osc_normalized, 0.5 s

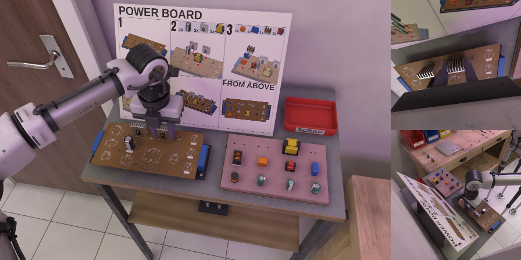R 717 232 50, 1 0 -100, 31 -95 0, 33. Camera 376 -95 675, 49 33 -80, 49 -87 -6

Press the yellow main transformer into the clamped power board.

[0.000, 0.000, -0.006, 0.000, 0.000, 0.000, 0.12]
